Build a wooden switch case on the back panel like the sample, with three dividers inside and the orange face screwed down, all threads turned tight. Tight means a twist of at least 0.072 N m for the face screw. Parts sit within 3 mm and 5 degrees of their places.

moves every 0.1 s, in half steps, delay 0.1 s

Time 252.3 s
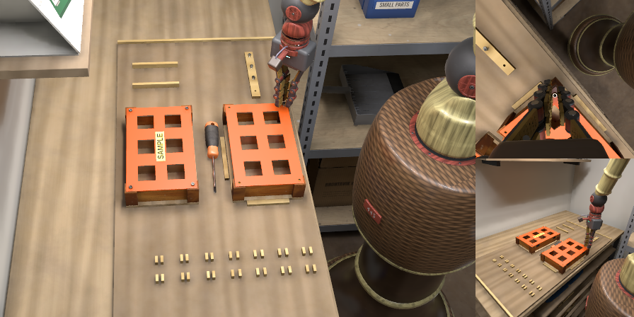C549 R540781545500600501570501429008e591623521

R504498494500618502500
R504498494500618502500
R502498494500610500500
R502498496500568500500
hold
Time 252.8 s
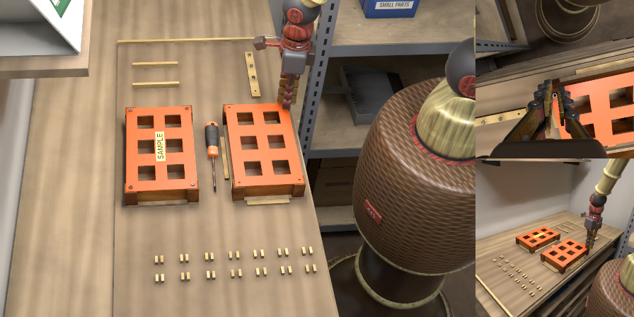C549 R541781544500600501482501402008e591622520

hold
R502498500500500500500
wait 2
R502498500500500502507
hold
R502498500500500500500
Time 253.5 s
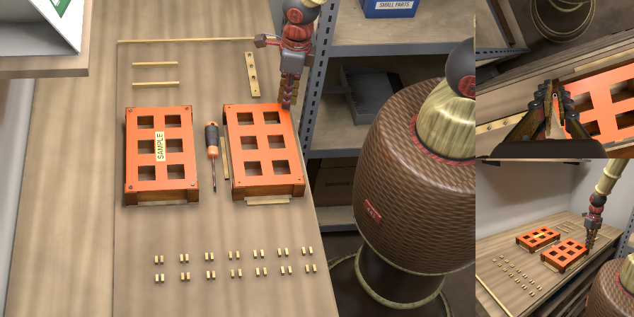C549 R541781544499600501481500402008e591622521

hold
hold
hold
R504498500500492500500
R504494500500450500500
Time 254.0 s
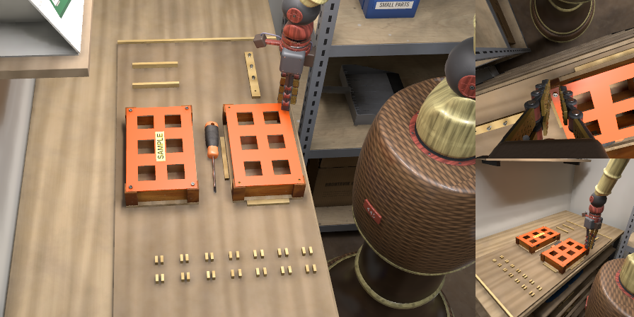C549 R540781544499600501481500402015e591623521

R504494502500408500500
R502496504500388500500
R500496506500382500500
R498496506500380500500
R498496504500382500500
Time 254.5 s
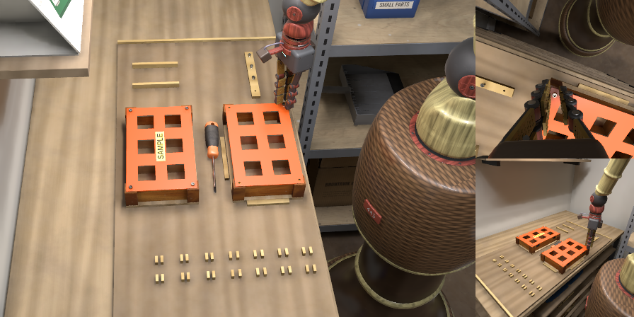C549 R540780545499600500566501425015e591623521

R498498502500382500500
R496496500500382500500
R496496498500382500500
R496496498500382500500
R498498496498382500500
